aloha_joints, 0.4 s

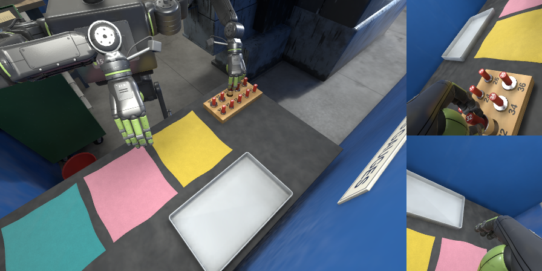R joints 107 12 -87 109 -109 95 -84, 424 45 273, 0 0 -100, 100 0 0, 96, tips 15 -12 123, 21 106 124, 4 106 125, -13 107 122, -28 104 102. L joints 76 141 -109 133 105 -28 -41, 173 445 87, 4 0 -100, -97 24 -4, 8, tips 15 -35 124, 23 -57 125, 6 -59 125, -11 -43 56, -22 -42 51. Torso joints 460. Base. Camera 790 97 705, -53 18 -83, 34 94 -1
[1.335, 2.453, -1.900, 2.326, 1.838, -0.488, -0.710, 0.08, 0.015, -0.035, 0.124, 0.023, -0.057, 0.125, 0.006, -0.059, 0.125, -0.011, -0.043, 0.056, -0.022, -0.042, 0.051, 1.863, 0.206, -1.517, 1.908, -1.904, 1.664, -1.464, 1.00, 0.015, -0.012, 0.123, 0.021, 0.106, 0.124, 0.004, 0.106, 0.125, -0.013, 0.107, 0.122, -0.028, 0.104, 0.102, 0.460, 0.000, 0.000, 0.000]

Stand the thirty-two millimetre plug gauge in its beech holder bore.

[1.338, 2.452, -1.919, 2.323, 1.831, -0.477, -0.717, 0.00, 0.015, -0.053, 0.118, 0.022, -0.049, 0.122, 0.005, -0.048, 0.120, -0.011, -0.043, 0.055, -0.021, -0.041, 0.051, 1.863, 0.206, -1.517, 1.908, -1.904, 1.664, -1.464, 1.00, 0.015, -0.012, 0.123, 0.021, 0.106, 0.124, 0.004, 0.106, 0.125, -0.013, 0.107, 0.122, -0.028, 0.104, 0.102, 0.460, 0.000, 0.000, 0.000]
